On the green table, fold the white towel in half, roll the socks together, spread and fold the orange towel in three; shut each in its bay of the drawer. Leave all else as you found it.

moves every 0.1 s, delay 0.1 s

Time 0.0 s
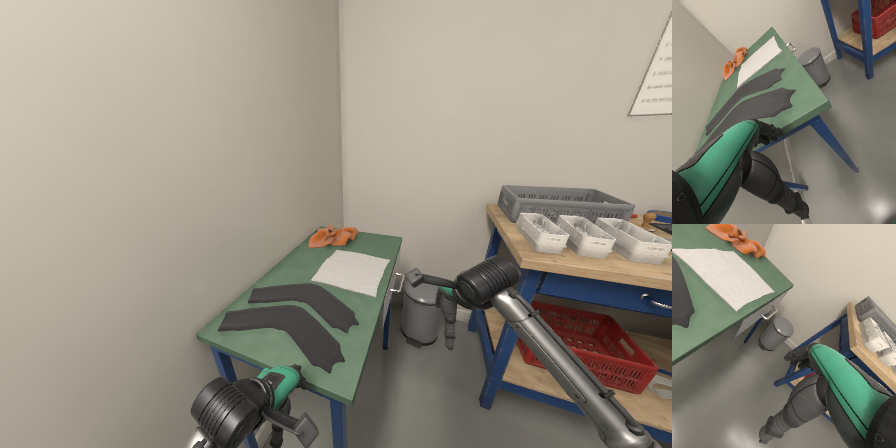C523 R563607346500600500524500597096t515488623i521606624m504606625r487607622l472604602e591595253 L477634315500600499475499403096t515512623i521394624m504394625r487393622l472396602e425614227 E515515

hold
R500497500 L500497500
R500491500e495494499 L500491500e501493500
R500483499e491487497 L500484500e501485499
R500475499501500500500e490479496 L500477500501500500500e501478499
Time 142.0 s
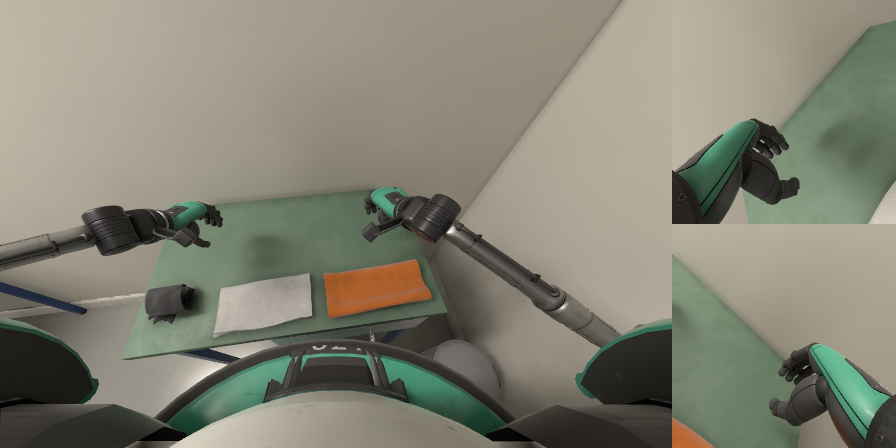C555 R530617334493598519467479592034t515522624i521572625m504571625r487572622l472574609e608587250 L422622327502600509483509402044t515483624i521424625m504423625r488423622l472421609e377537237 E500553

L448494489
L467496493
L488498497
hold
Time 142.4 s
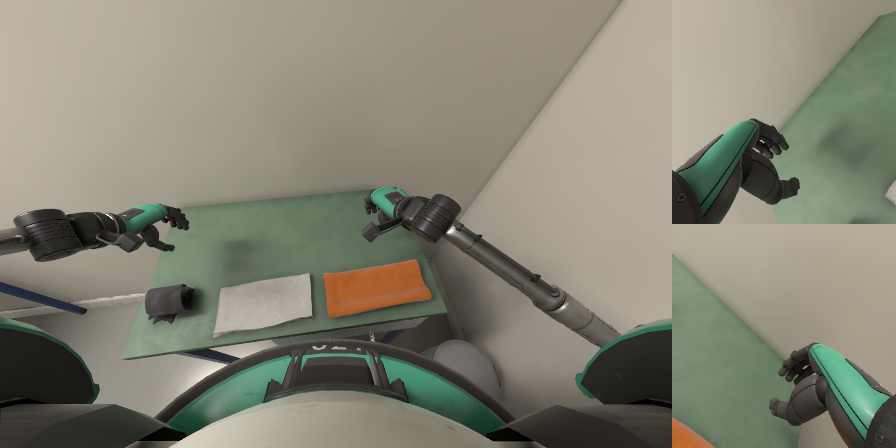C555 R530617334493598519467479592034t515522624i521572625m504571625r487572622l472574609e608587250 L405620323502600509482509402044t515483624i521424625m504423625r488423622l472421609e378521234 E500553

hold
hold
L500500500
B499501500
B498504498
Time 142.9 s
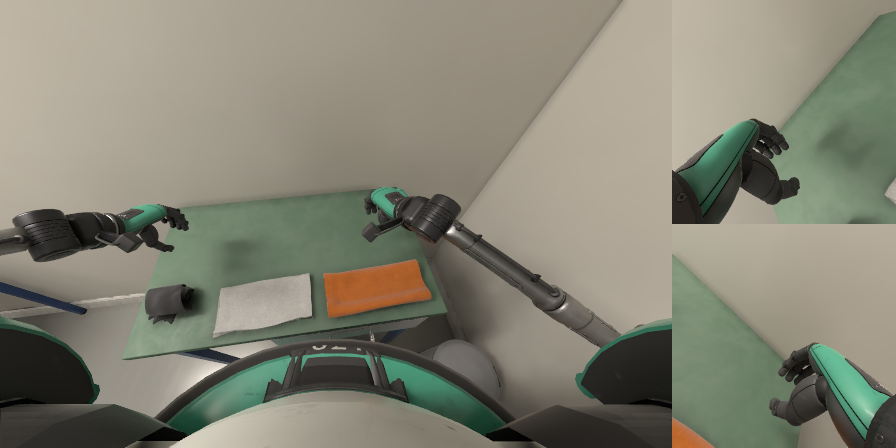C555 R530617334493598519467479592034t515522624i521572625m504571625r487572622l472574609e608587250 L405620323502600508483508402044t515483624i521424625m504423625r488423622l472421609e378520234 E500553

B496509496
R499499499 B493514495
B490519493
B488524491
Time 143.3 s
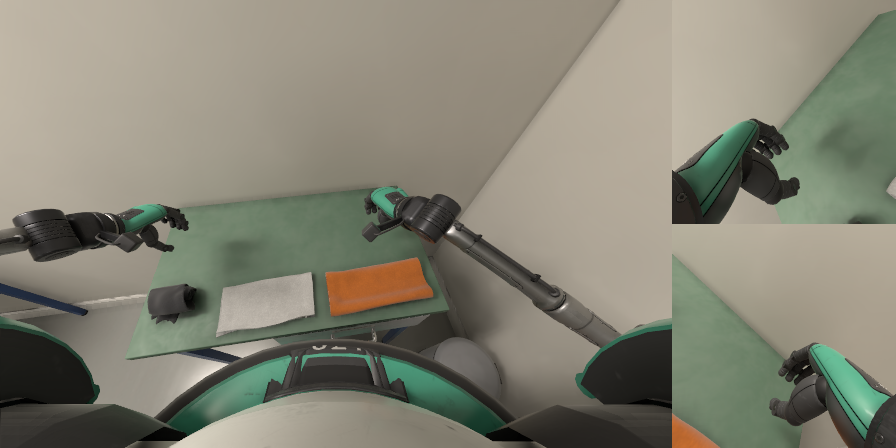C555 R530617334492598519467479592034t515522624i521572625m504571625r487572622l472574609e607587249 L405620323501600508483508402044t515483624i521424625m504423625r488423622l472421609e378520234 E500553

B487528490
B485532488
B483536487
B481539486
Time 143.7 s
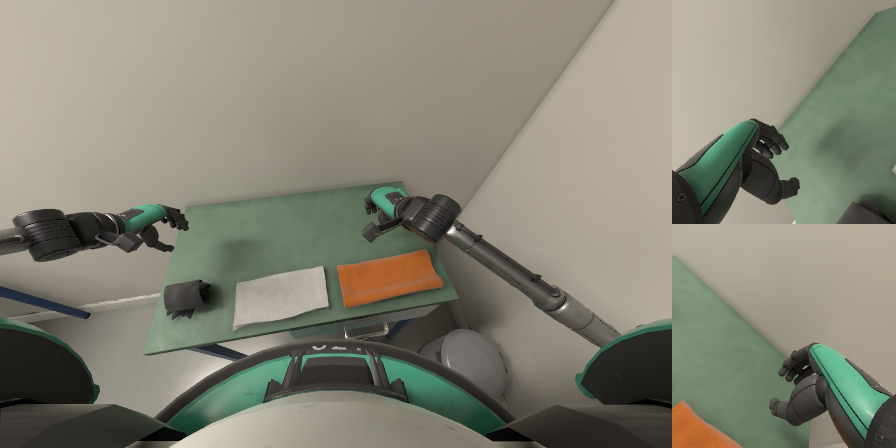C555 R530617334493598519467479592034t515522624i521572625m504571625r487572622l472574609e608587250 L405620323502600508483508402044t515483624i521424625m504423625r488423622l472421609e378520234 E500553

B480541485
B479543483
B479545483
B479546483
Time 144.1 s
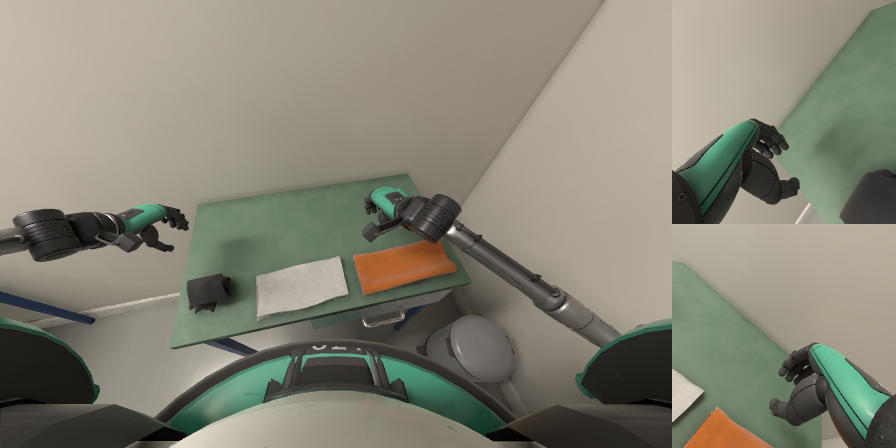C555 R530617334493598519467479592034t515522624i521572625m504571625r487572622l472574609e608587250 L405620323502600508483508402044t515483624i521424625m504423625r488423622l472421609e378520234 E500553

B478546483
B478545483
B478545484
B479544484
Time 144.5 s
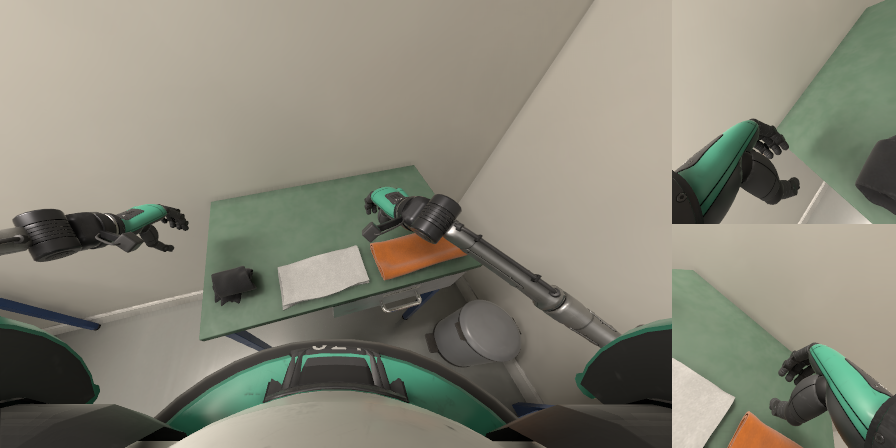C555 R530617334493598519467479592034t515522624i521572625m504571625r487572622l472574609e608587250 L405621323502600508483508402044t515483624i521424625m504423625r488423622l472421609e379520234 E500553

B480542484
B482539485
B483536487
B484532488
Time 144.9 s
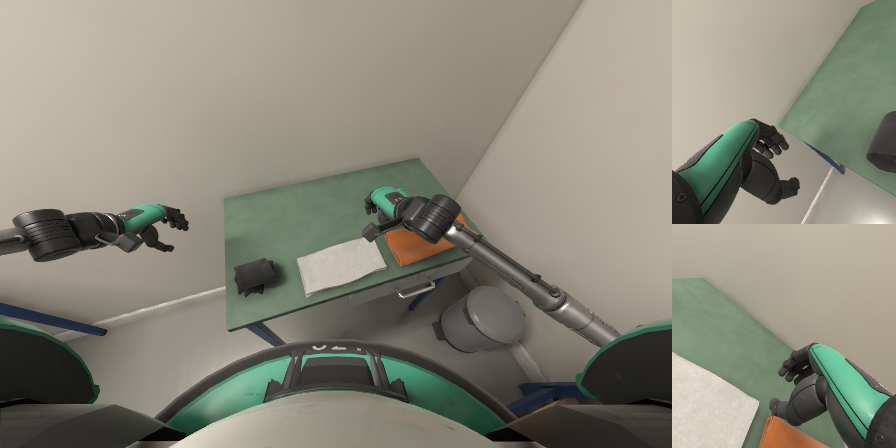C555 R530617334493598520467479592034t515522624i521572625m504571625r487572622l472574609e608587250 L405620323502600508483508402044t515483624i521424625m504423625r488423622l472421609e379520235 E500553

B486528490
B488524491
B490520493
B492516494
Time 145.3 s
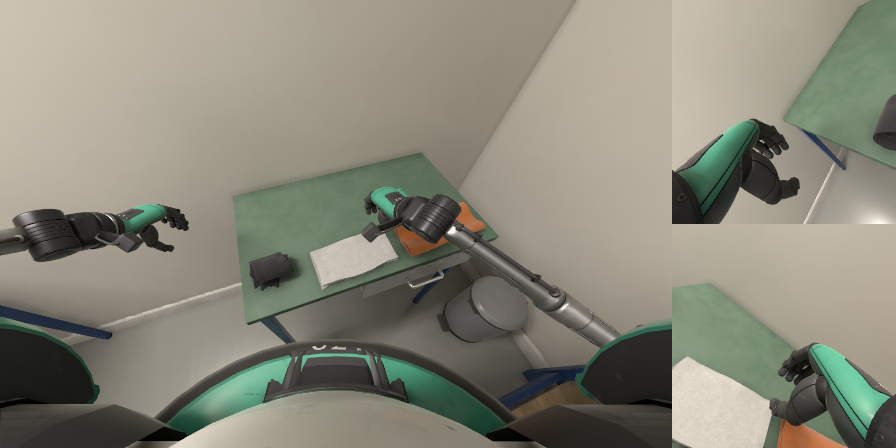C555 R530617334493598520467479592034t515522624i521572625m504571625r487572622l472574609e608587250 L405620323502600508483509402044t515483624i521424625m504423625r488423622l472421609e379520235 E500553

B495511496
hold
hold
hold
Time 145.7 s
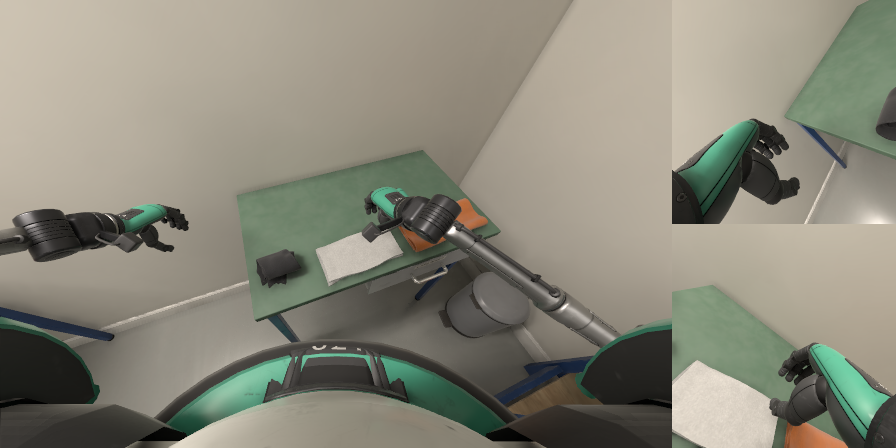C555 R530617334493598520467479592034t515522624i521572625m504571625r487572622l472574609e609587250 L405621323502600508483509402044t515483624i521424625m504423625r488423622l472421609e379520235 E500553

hold
hold
hold
E496501
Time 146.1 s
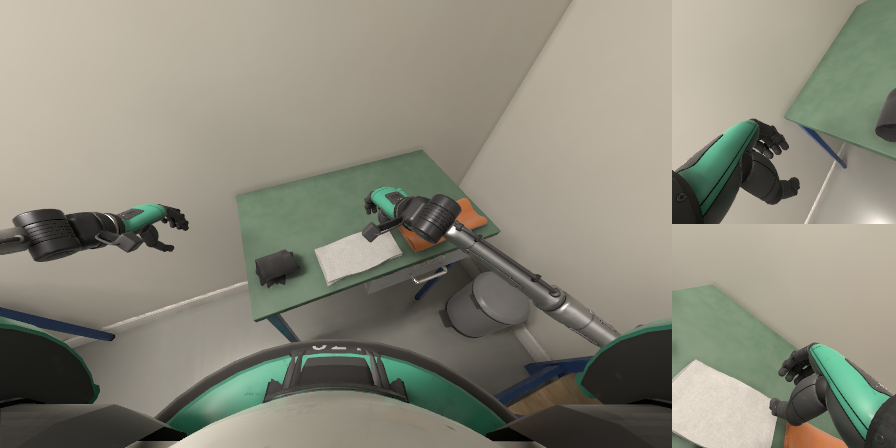C555 R530617334493598519467479592034t515522624i521572625m504571625r487572622l472574609e608587250 L405620323502600508483508402044t515483624i521424625m504423625r488423622l472421609e378520234 E500553

E479505
E456510
E441514
E447513
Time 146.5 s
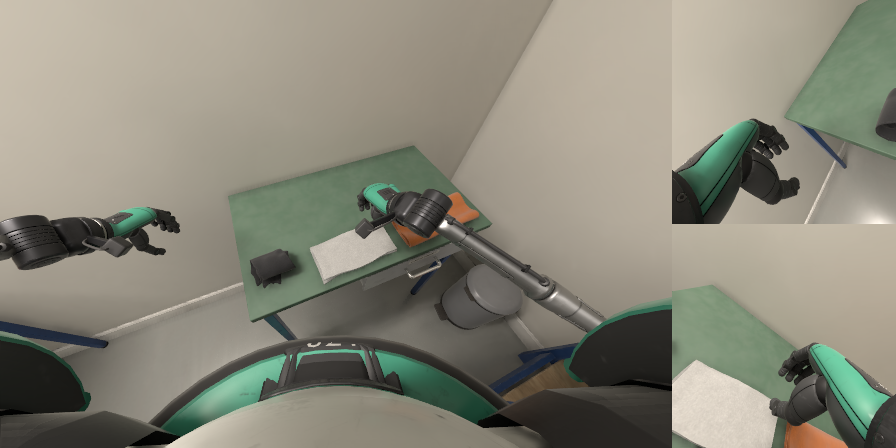C556 R523616336492598519461479590034t515522624i521572625m504571625r487572622l472574609e606586257 L399620316501600508489508401044t515483624i521424625m504423625r488423622l472421609e378520226 E496554

hold
hold
hold
hold
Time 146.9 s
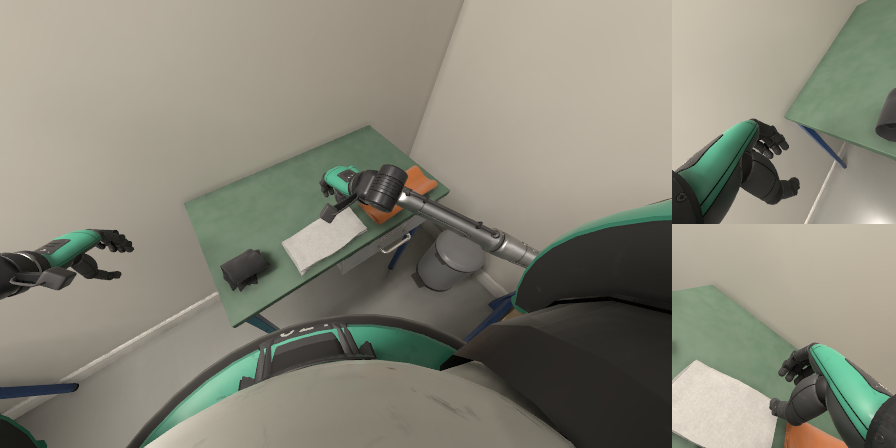C558 R504616338488598517445479581034t515522624i521572625m504571625r487572622l472574609e600586275 L385619297500600508507508401044t515483624i521424625m504423625r488423622l472421609e381519204 E486556

hold
hold
hold
R519511496503500502500
R538522492505500503500
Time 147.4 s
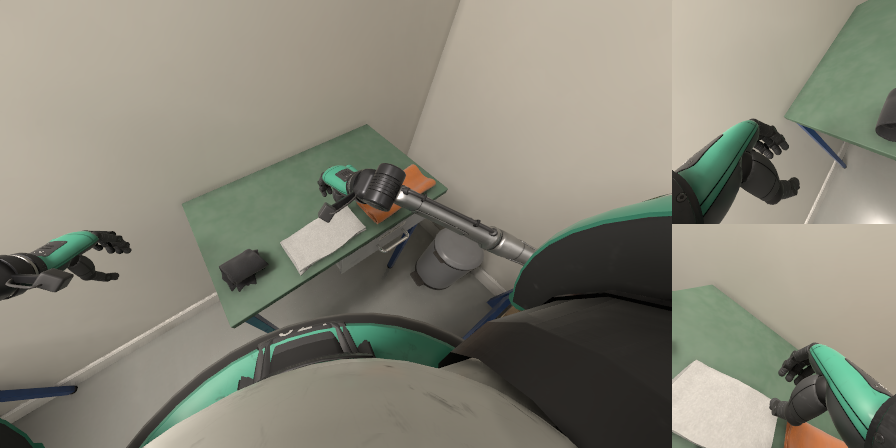C558 R503616338488598517445479581034t515522624i521572625m504571625r487572622l472574609e600586275 L385619296500600508507508401044t515483624i521424625m504423625r488423622l472421609e381519203 E486556

R548527489506500504500
R547526489507500505500
R546527489507500504500
R545528489507500504500
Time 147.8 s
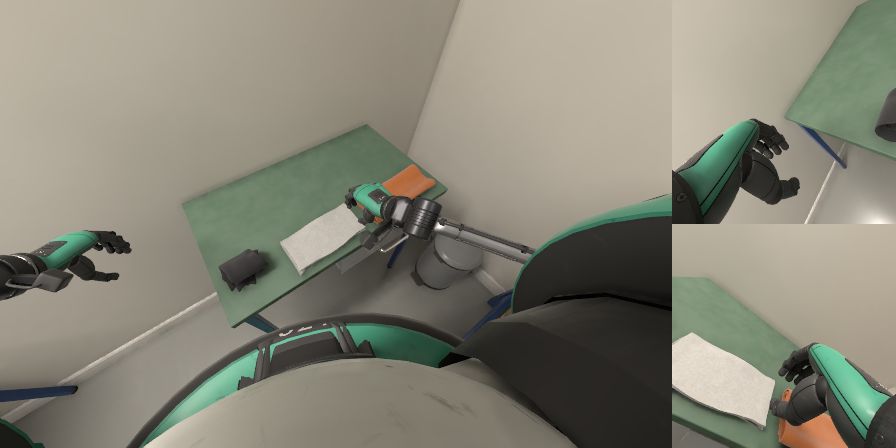C558 R522626334482595526447468579034t515522624i521572625m504571625r487572622l472574609e615576262 L385619296500600508507508401044t515483624i521424625m504423625r488423622l472421609e381519204 E486556

R543529490506500504500
R542532491506500504500
R539537494508500505500
R537542494510500506500
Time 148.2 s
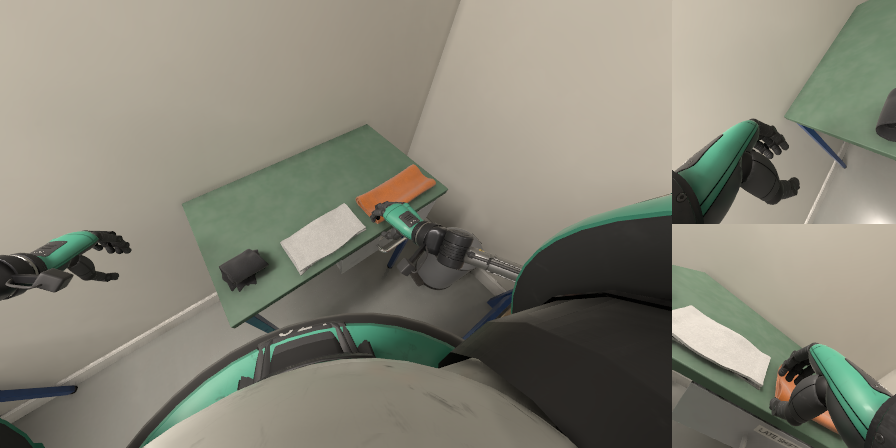C558 R539638330476591535449458575034t515522624i521572625m504571625r487572622l472574609e621571245 L385619296500600508507508401044t515483624i521424625m504423625r488423622l472421609e381519203 E486556

R533546495511500507500
R529548496511500507500
R525548497511500508500
R523548498511500508500
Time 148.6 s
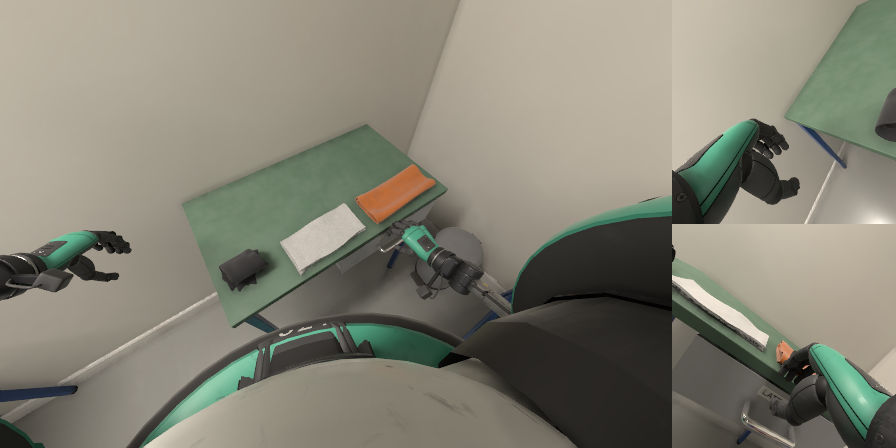C558 R552657330467581548454441567034t515522624i521572625m504571625r487572622l472574609e604586225 L385619296500600508507508401044t515483624i521424625m504423625r488423622l472421609e381519204 E486556

R518543501509501507500
R510536505507501505500
R501527509504500502500
R494520512
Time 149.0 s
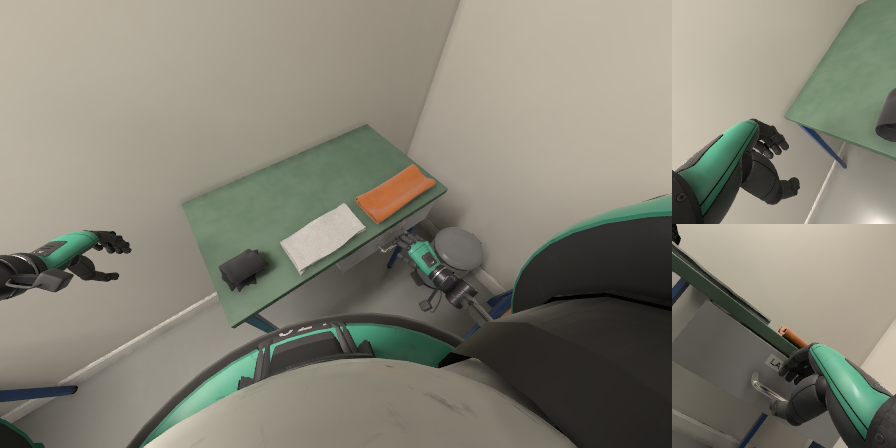C558 R558673331460571558460429558034t515522624i521572625m504571625r487572622l472574609e588598230 L385619296500600508507508401044t515483624i521424625m504423625r488423622l472421609e381519203 E486556

R491517514
R491516513
R495510508
R498504503
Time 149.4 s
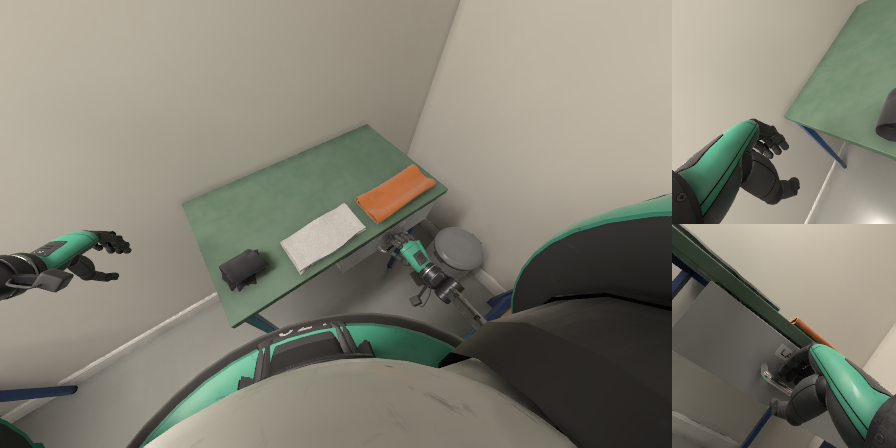C558 R555680336460570559460429558034t515522624i521572625m504571625r487572622l472574609e583602241 L385619296500600508507508401044t515483624i521424625m504423625r488423622l472421609e381519203 E486556

hold
hold
Rt500503500i500498500m500498500r500497500l500497500
Rt500509500i500493500m500492500r500491500l500492500
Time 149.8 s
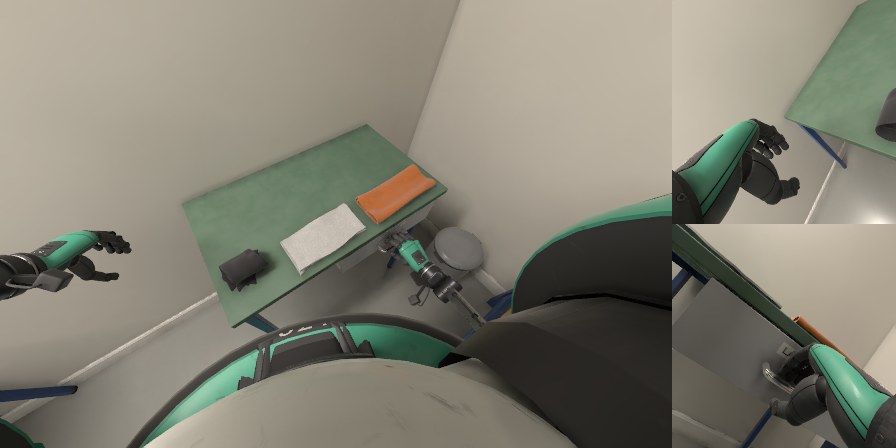C558 R555681337460571558460429558034t515522624i521572625m504571625r487572622l472574609e582602242 L385619296500600508507508401044t515483624i521424625m504423625r488423622l472421609e381519203 E486556

Rt500512500i500489500m500489500r500488500l500488500
Rt500510500i500489500m500490500r500494500l500494500
Rt500503499i500499500m500499500r500496500l501496500
Rt499500500i500499500m500499500r500498500l501498500
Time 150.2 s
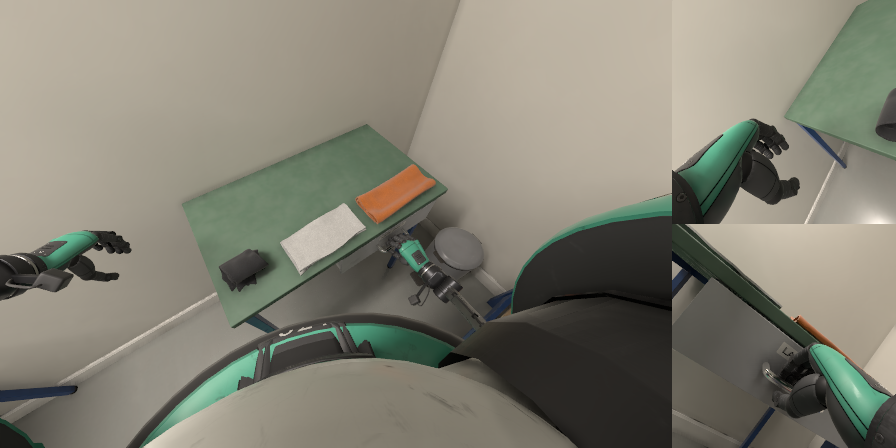C558 R555681337460571558460429558011t515534624i521560625m504560625r487561622l472563610e582602242 L385619296500600508507508401044t515483624i521424625m504423625r488423622l472421609e381519203 E486556

Rt500501500i500499500
Rt500507498i500495499m500497499
Rt501512496i500493498m500496499
Rt501513496i500493498m500496499
Rt501509497r500495500l500495500
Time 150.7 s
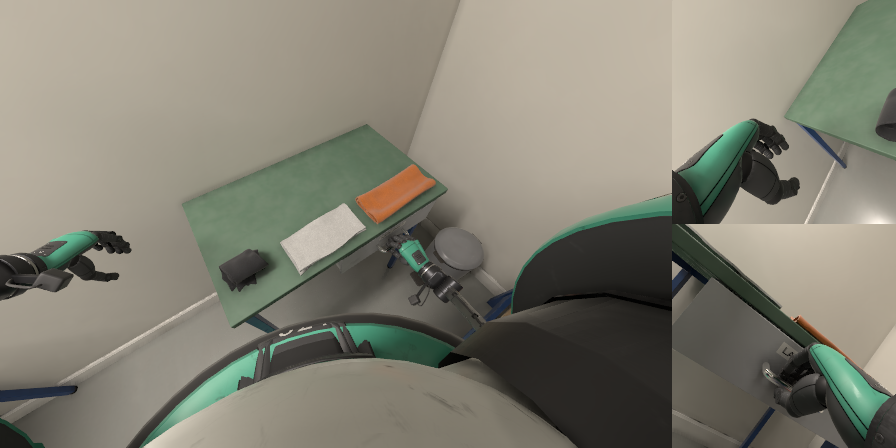C558 R555681337460571558460429558004t515539623i521557624m504558625r487560622l473561610e582602242 L385619296500600508507508401044t515483624i521424625m504423625r488423622l472421609e381519203 E486556

Rr500494499
R502499497499501500500m500498499r501496498l500495500
R511499484496506498500t501506498r501496498l500498499
R521499469492511496500t501505499m500499500l500498499
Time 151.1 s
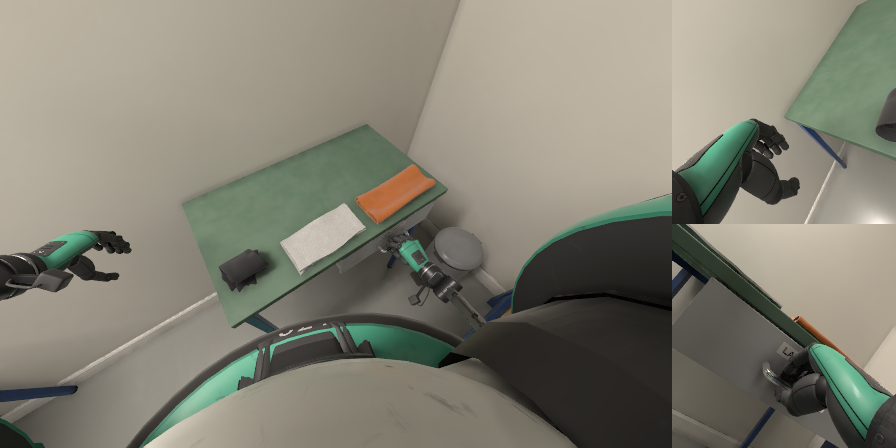C558 R555681337461571558460430559001t515540623i521556624m504557624r487558622l472559610e582602242 L385619296500600508507508401044t515483624i521424625m504423625r488423622l472421609e381519203 E486556

R527498458490515495500t500504499i500498500r500497499
R528498457489516496500t500504499i500499500l501498499
R528499457490516496500t501503499i500501501
R528499458492515497500t501502499m500501500l501498499
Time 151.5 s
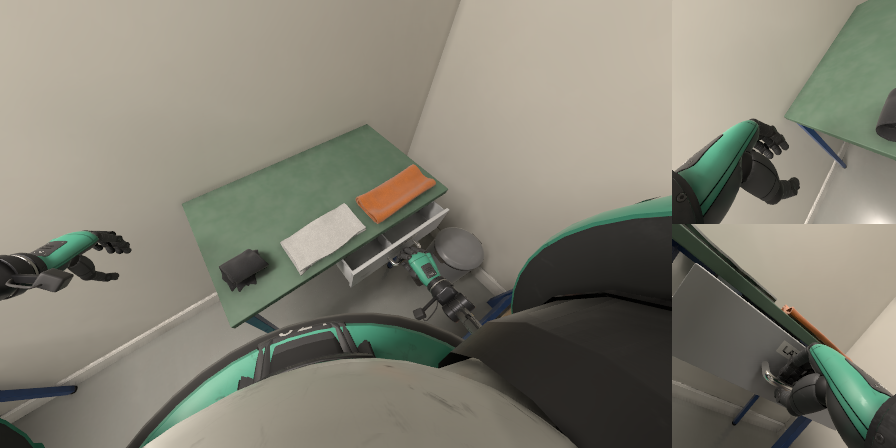C558 R564680323475580554467440573002t514538623i521554624m504557625r487561623l472560610e585597223 L385619296500600508507508401044t515483624i521424625m504423625r488423622l472421609e381519203 E486556

R529500457494515498500t502501500l500499500
R529500457495514499500t501502500i500501500m500500501r500495498
R529500456495514500500t502502500i500501500
R529500456495514500500t502502500i500502500e480485471
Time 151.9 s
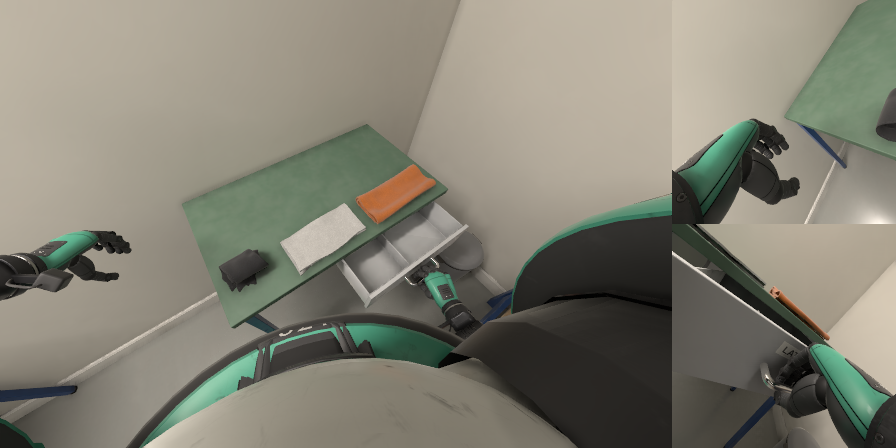C558 R575680306488586550480449583007t514535624i521556625m504558625r487563624l473561610e581591206 L385619296500600508507508401044t515483624i521424625m504423625r488423622l472421609e381519203 E486556

R529500457495515500500m500500499r501494498l500498499e478486474
R529500458495515499500e481486477
R526500462496513499500t502504499e490486481
R522500467497510500500r500493497e498486485
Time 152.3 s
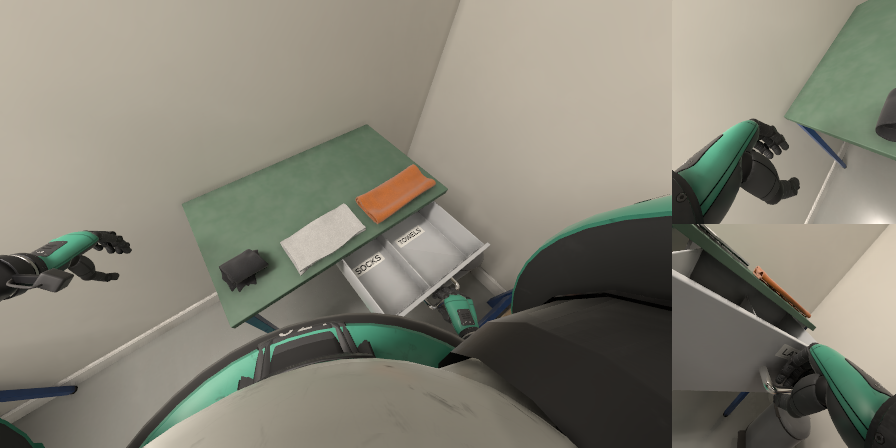C558 R587680289497589546496454589010t512532625i521558625m504557625r488566624l473559609e574585196 L385619296500600508507508401044t515483624i521424625m504423625r488423622l472421609e381519203 E486556

R518499473498507500500l500501500e503488490
R515499479498505500500t504507499i500499500
R509499487t505509498i500498500m500499500r499493497
Rt505510498
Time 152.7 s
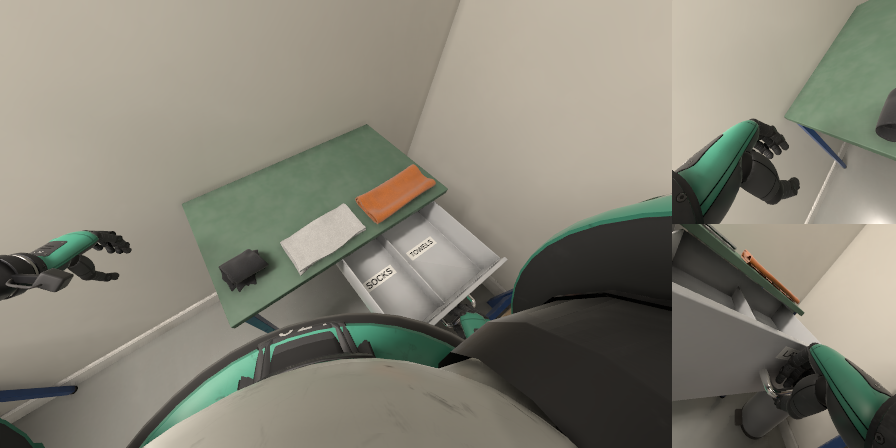C558 R594681278502590543504457590012t510530625i521558625m504557625r488567624l473559609e575580192 L385619296500600508507508401044t515483624i521424625m504423625r488423622l472421609e381519203 E486556

R501499499500502500500
R501499500t505508499r500494498
Rt505507499i500501500m500501500l500501500
Rt505504499i500503500m500503500r500496498l500503500
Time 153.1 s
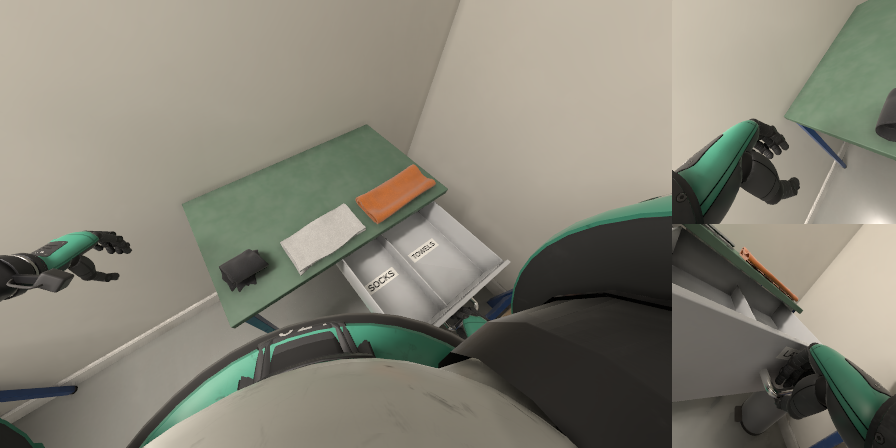C558 R595681277502591542505458590010t510531625i521556625m504556625r488568624l473560609e575580192 L385619296500600508507508401044t515483624i521424625m504423625r488423622l472421609e381519203 E486556

Rt505499500i500508501m500508501r499499499l500507501
Rt505495500i500511501m500510501r499501499l500509500
Rt505495499m500508500r499500499l500508500
Rt503496499i500509500r499498498
Ri501509500r499496498
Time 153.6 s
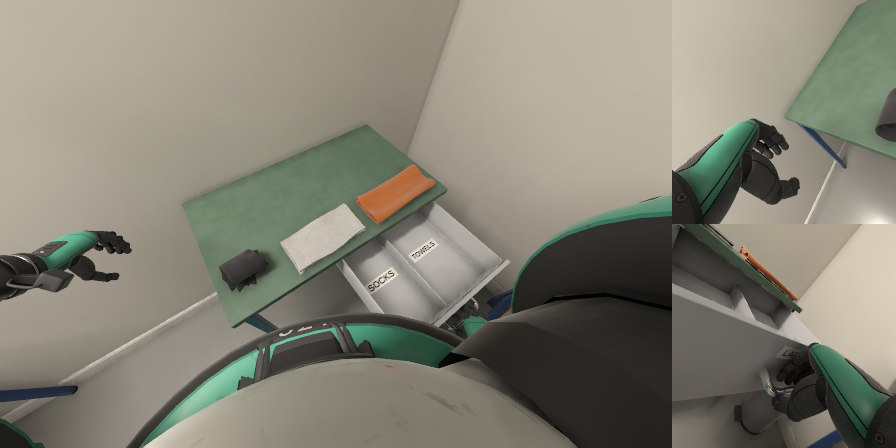C558 R595681277502591542506458590022t515527625i521562625m504566625r488572623l473569609e575580191 L385619296500600508507508401044t515483624i521424625m504423625r488423622l472421609e381519203 E486556

Rt500499500i501509500r499495498
R499496501i501510501r500494498
R497478496500501500500i501511501r500492497
R494460491499502499500i501511502r500491497e501467475
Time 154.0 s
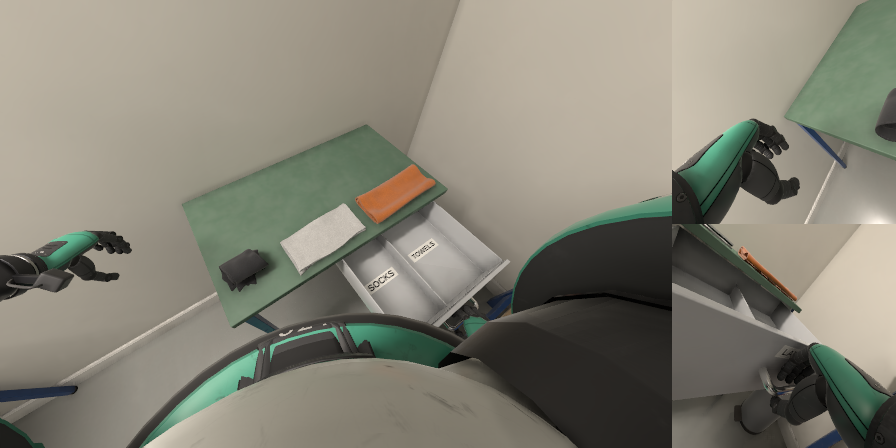C558 R595680277502590543506457590026t515525624i520564624m504568625r488573622l473570609e575579191 L385619296500600508507508401044t515483624i521424625m504423625r488423622l472421609e381519204 E486556

R491457493i501506501r500497499l500498500e503464476
R490466499500500500500t501506499i500496500m500499500r500502501l499500500e494475483
R490471503501500501500t501511498i500491499m500498500r500503502l500501500e475488488
R492475505500500501500t501511498r500503501e465496492
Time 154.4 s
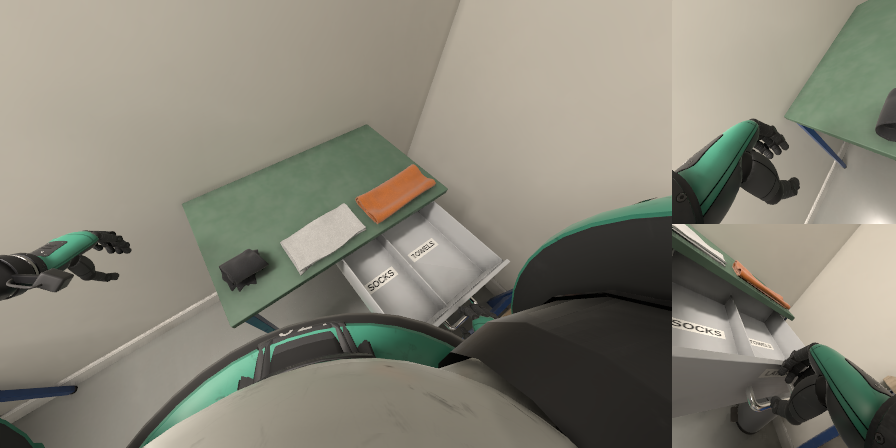C558 R593665274504591542507458591028t515526624i521571625m504567625r488566620l473569609e574567183 L385619296500600508507508401044t515483624i521424625m504423625r488423622l472421609e381519204 E486556

R496484509497501500500t500501500i500501500m500503500r500505501l500504500e479499496
R499491515496502500500t499486502i500511501m500511501r500510500l500508500e499501500
R500494518496502500500t499479502i500515501m500514500r500512500l500511500e511501502
R500494518496502500500e514500502
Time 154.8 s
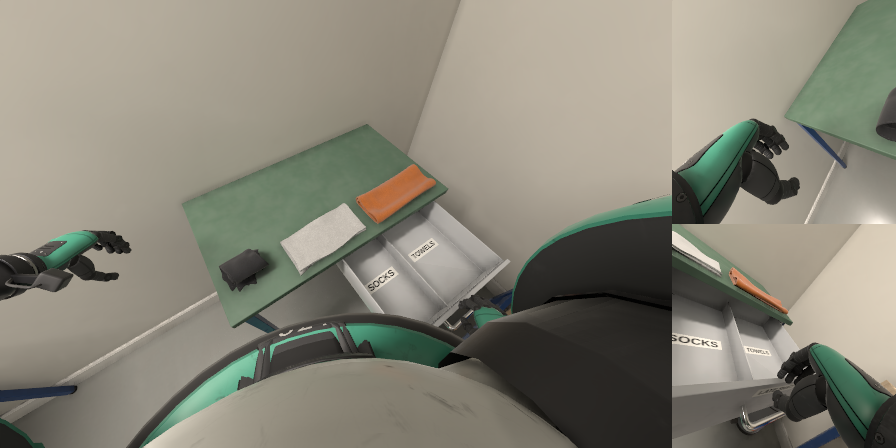C558 R591657278504592539509461592024t516530623i521569625m504570625r488572622l472574609e566566180 L385619296500600508507508401044t515483624i521424625m504423625r488423622l472421609e381519203 E486556

R499496516495502500500e518501504
R500495517496503499500e520501504
R501492518498503499500e523500505
R501494515498503500500e521500506
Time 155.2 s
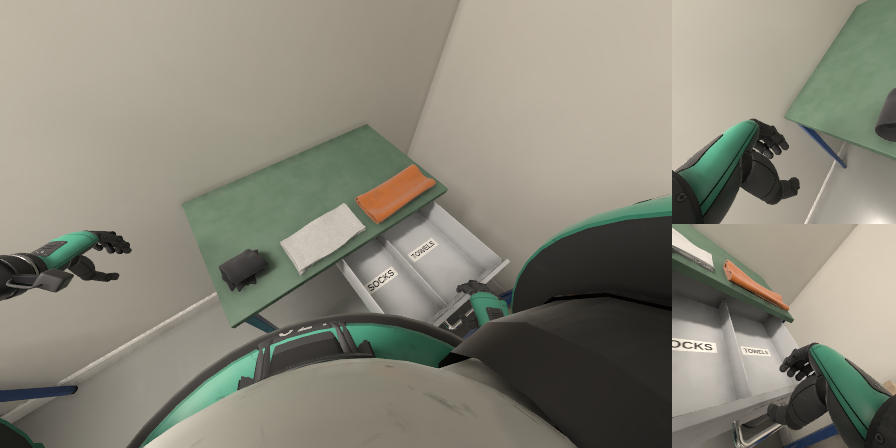C558 R590656285505594533511467594051t515514624i521580626m504580625r487581621l473582609e573566182 L385619296500600508507508401044t515483624i521424625m504423625r488423622l472421609e381519203 E486556

R499499511496502500500e519501506
R498499511496501500500e517502507
R499498512496501500500e516503508
R500496512497501500500e516502508
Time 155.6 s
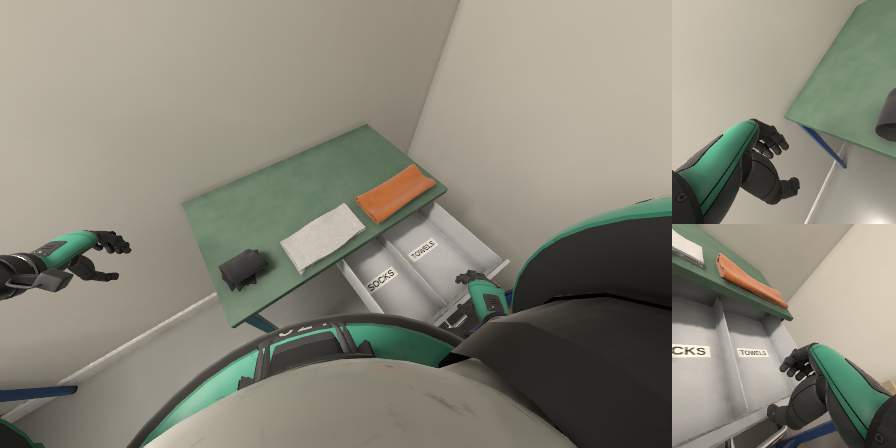C558 R590654290507596528514471595051t515514624i521580626m504580625r487581621l473582609e582567185 L385619296500600508507508401044t515483624i521424625m504423625r488423622l472421609e381519203 E486556

R500497513497501500500
R500497513497502500500
R500497513497502500500
R500495522495503500500
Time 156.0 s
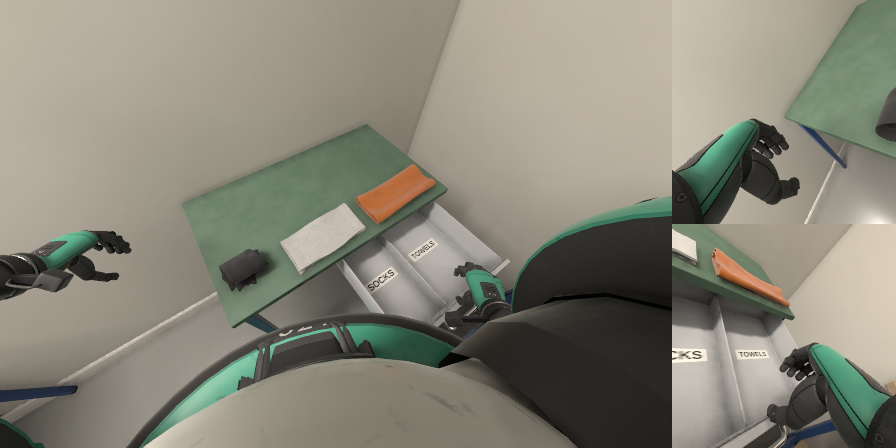C558 R590653295507597524516476596051t515514624i521580626m504580625r487581621l473582609e589568189 L385619296500600508507508401044t515483624i521424625m504423625r488423622l472421609e381519203 E486556

R498491540490505500500e534519538
R494487552487507500500e536528554
R489485553485508500500e528532563
R483483547486504499500e521527563
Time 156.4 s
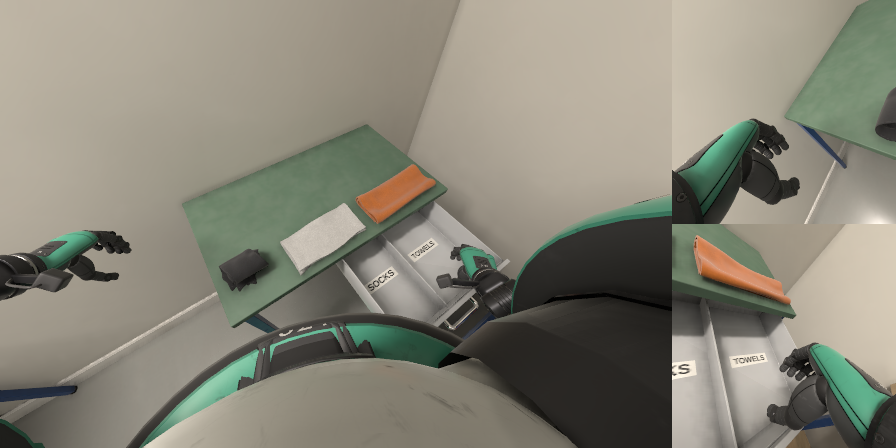C558 R589650309508599511523487597051t515514624i521580626m504580625r487581621l473582609e600575203 L385619296500600508507508401044t515483624i521424625m504423625r488423622l472421609e381519204 E486556

R476480541488496500500
R469479536491489500500
R463477531492486501500
R458477527492486501500
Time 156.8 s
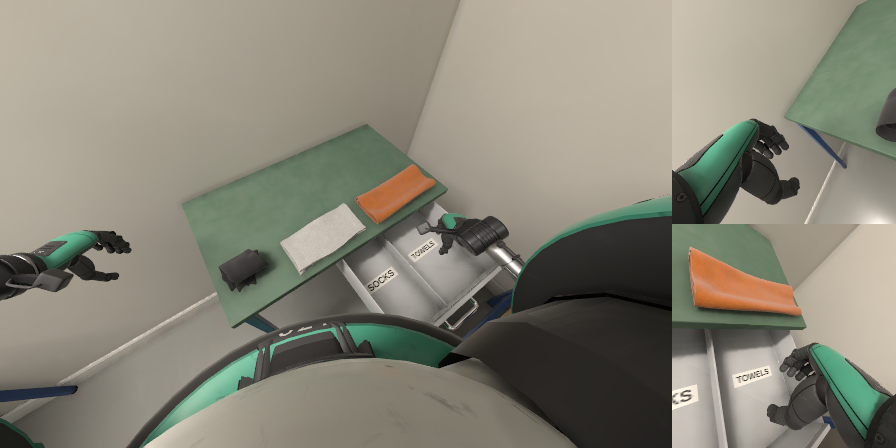C558 R580643325509599494519504598051t515514624i521580626m504580625r487581621l473582609e608584227 L385619296500600508507508401044t515483624i521424625m504423625r488423622l472421609e381519203 E486556

R454478523492486501500
R455481518494485502500t500495500i500505500m500505500r500504500l500505500
R459485511495483502500t500489500i500510500m500510500r500510500l500510499
R465490505497482502500t500487500i500512500m500512500r500512500l500511498
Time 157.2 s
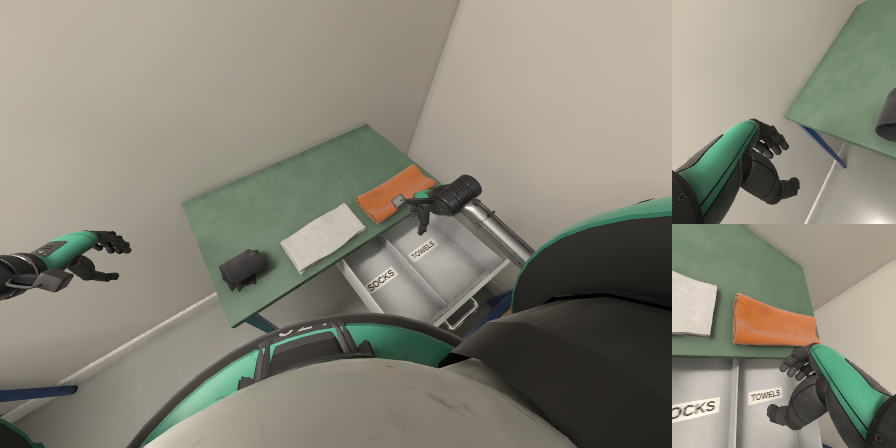C558 R562634335510598485498515599053t515513624i521581626m504581625r487582621l473584609e607588248 L385619296499600508507508401044t515483624i521424625m504423625r488423622l472421609e381519203 E486556

R470493501498481503500t500491500
R472495498499481504500
R473497496499481504500
R472498495500481503500
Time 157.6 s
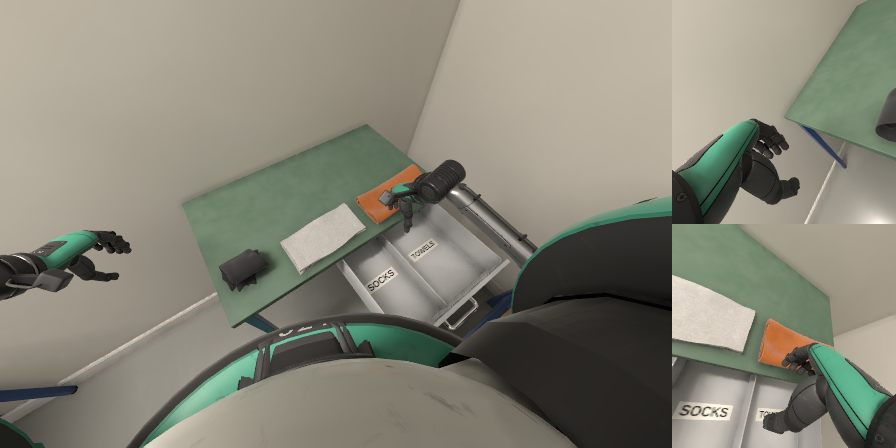C558 R549631336511598485472518594077t515500624i521593626m504593625r487593621l473595607e605588256 L385619296500600508507508401044t515483624i521424625m504423625r488423622l472421609e381519203 E486556

R472498495499480503500
R472498494499480503500
R472498494499481504500
R472499494499481504500
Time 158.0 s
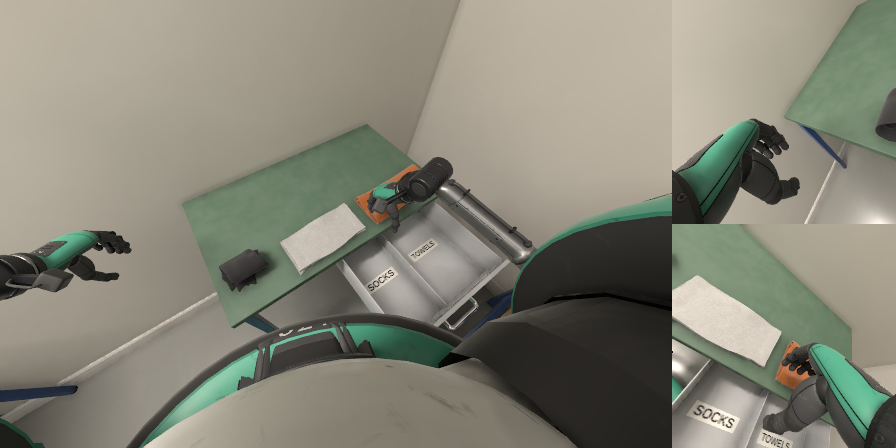C558 R537630333512598487446518582078t515500624i521593626m504593625r487594621l473595607e604588261 L385619296500600508507508401044t515483624i521424625m504423625r488423622l472421609e381519203 E486556

R473499494499481503500
R472498494500481503500
R472498494499481503500
R472498494499480503500
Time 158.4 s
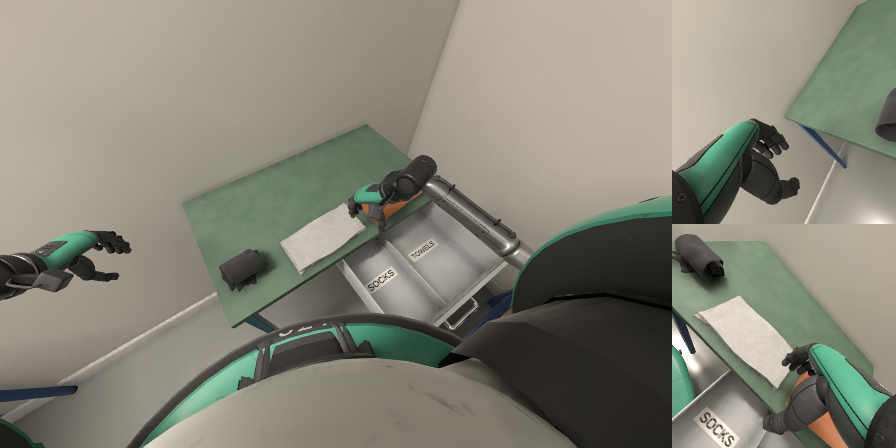C558 R526630331511599489425516564078t515500624i521593626m504593625r487594621l473595607e601589266 L385619296500600508507508401044t515483624i521424625m504423625r488423622l472421609e381519203 E486556

R472499494499480503500
R472499493499481504500
R473499493499481503500
R472498493499481503500
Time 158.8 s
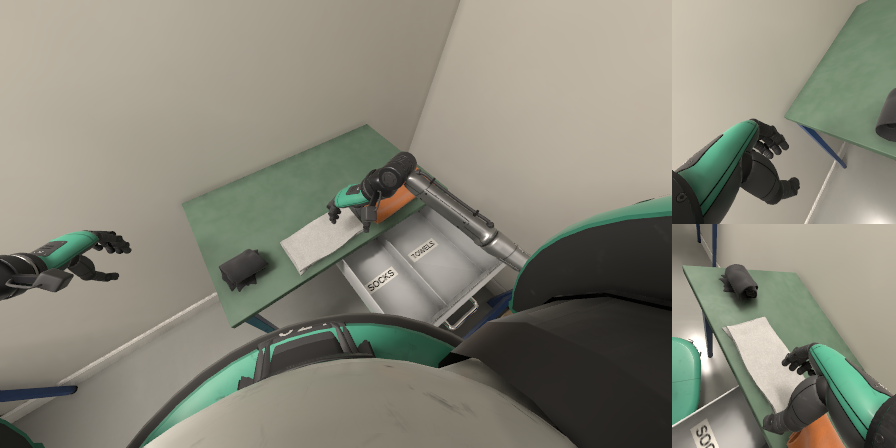C558 R514629328510599491409513540078t515500624i521593626m504593625r487594621l473595607e595590272 L385619296500600508507508401044t515483624i521424625m504423625r488423622l472421609e381519203 E486556

R472498494499481503500
R472498494499481503500
R473498494499480503500
R473498494499480503500
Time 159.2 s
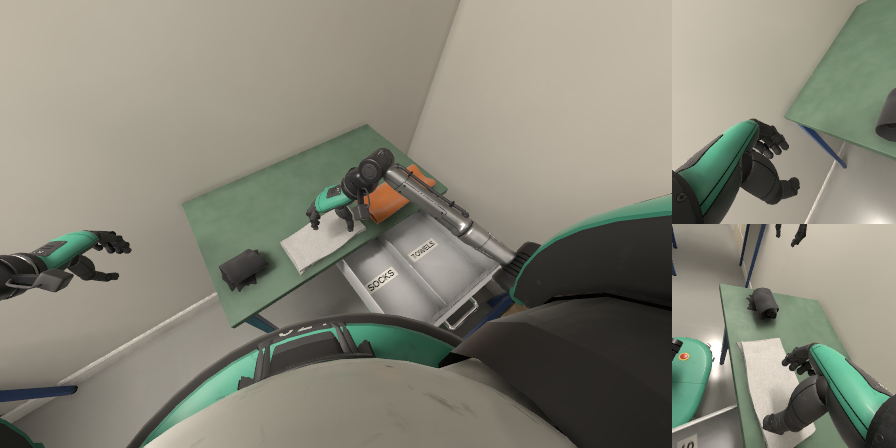C558 R502629326509599492401510513078t515500624i521593626m504593625r487594621l473595607e587591279 L385619296500600508507508401044t515483624i521424625m504423625r488423622l472421609e381519203 E486556

R472499494499481503500
R473500494499481503500
R476502495500481503500
R481507496500481503500
